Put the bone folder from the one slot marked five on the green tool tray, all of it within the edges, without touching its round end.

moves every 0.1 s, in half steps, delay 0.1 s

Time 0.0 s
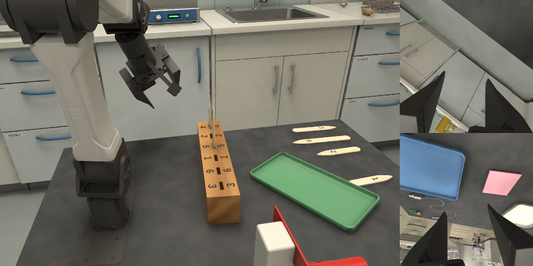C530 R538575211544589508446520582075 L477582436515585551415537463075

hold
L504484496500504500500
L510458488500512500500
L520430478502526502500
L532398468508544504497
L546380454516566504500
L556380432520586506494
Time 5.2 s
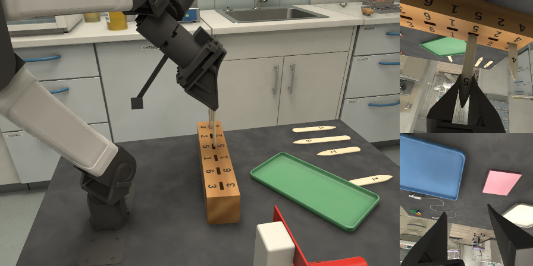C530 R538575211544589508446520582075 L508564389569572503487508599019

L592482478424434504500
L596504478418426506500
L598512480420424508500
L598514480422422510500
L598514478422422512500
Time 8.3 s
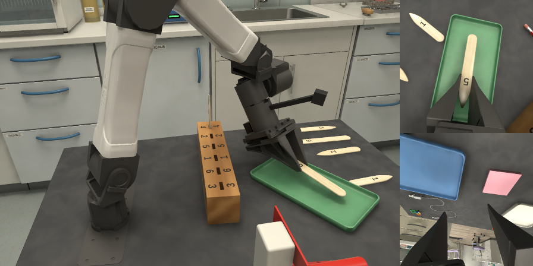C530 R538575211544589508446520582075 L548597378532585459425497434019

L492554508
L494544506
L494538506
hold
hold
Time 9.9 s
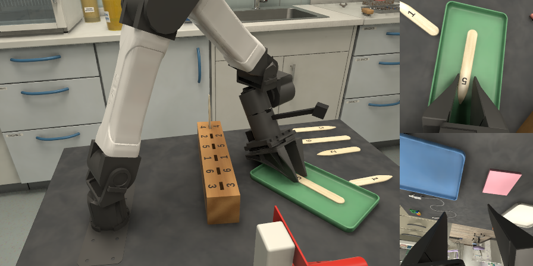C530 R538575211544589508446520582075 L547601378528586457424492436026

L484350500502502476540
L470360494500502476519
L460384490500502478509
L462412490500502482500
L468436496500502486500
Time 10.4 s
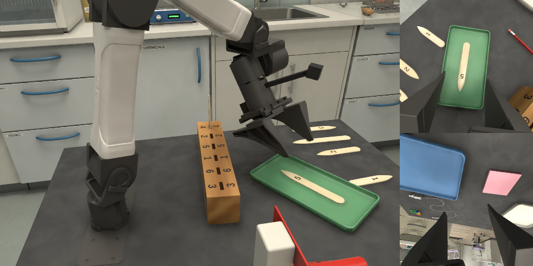C530 R538575211544589508446520582075 L544580378538584460424504435075

L476460494
hold
hold
L490488494496502496500
hold
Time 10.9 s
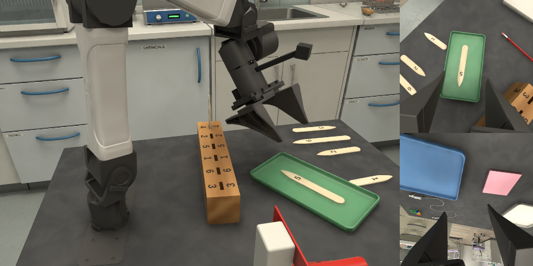C530 R538575211544589508446520582075 L542575378540583461424507436075

hold
hold
hold
hold
hold
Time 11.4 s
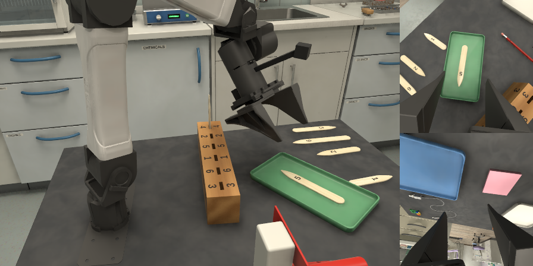C530 R538575211544589508446520582075 L542575378541582460424507436075

hold
hold
hold
hold
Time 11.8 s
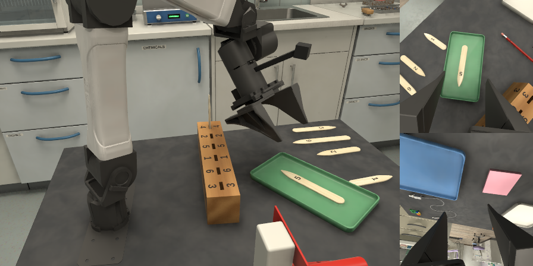C530 R538575211544589508446520582075 L542575378541582460424507436075

hold
hold
hold
hold
hold
hold
hold
L494490494
done
